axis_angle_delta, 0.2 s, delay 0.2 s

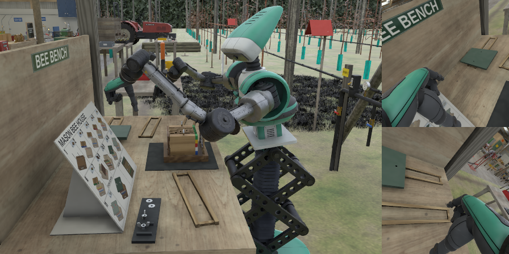R 480 -252 130, 0 -1 -100, 82 -58 1, 71, tips 15 -12 123, 15 104 124, 6 43 75, -10 40 66, -21 39 60. L 596 297 247, -4 -28 -96, -87 48 -10, 69, tips 15 11 123, 15 -103 125, 6 -44 74, -10 -40 66, -22 -39 60. Base. Camera 396 1507 547, -4 -95 -30, -100 4 0

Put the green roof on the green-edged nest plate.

right position: 0.0 0.0 0.0; rotation: 0.96 0.08 0.27 0.1; gripper: 7.1; thumb: 0.0 0.0 0.0; index: 0.0 0.2 -0.1; middle: 0.0 0.0 0.0; ring: 0.0 0.0 0.0; little: 0.0 0.0 0.0
left position: 9.0 -10.9 -0.3; rotation: -0.26 0.38 0.89 16.1; gripper: 6.9; thumb: 0.0 0.0 0.0; index: 0.0 -0.1 0.0; middle: 0.0 0.0 0.0; ring: 0.0 -0.1 0.0; little: 0.0 0.0 0.0
base: 0.0 0.0 0.0
